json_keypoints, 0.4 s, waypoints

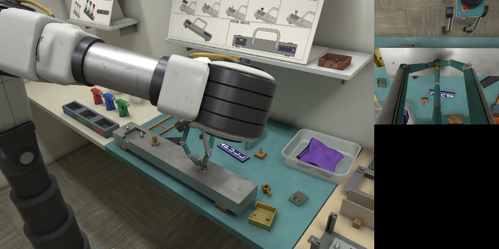R 394 -293 95, 0 0 -100, 53 85 0, 10, tips 0 -10 199, 12 5 199, -9 7 199. Base. Camera -146 -763 672, 61 59 -52, 66 -75 -8
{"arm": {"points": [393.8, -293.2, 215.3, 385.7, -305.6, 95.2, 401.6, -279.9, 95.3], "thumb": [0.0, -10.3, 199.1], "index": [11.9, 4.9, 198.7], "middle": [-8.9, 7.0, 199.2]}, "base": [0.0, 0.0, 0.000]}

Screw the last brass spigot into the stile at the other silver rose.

{"arm": {"points": [395.5, -293.1, 214.8, 385.4, -293.2, 94.8, 405.4, -293.6, 94.8], "thumb": [0.0, -4.3, 197.1], "index": [0.8, 5.0, 195.7], "middle": [-1.1, -1.6, 195.1]}}
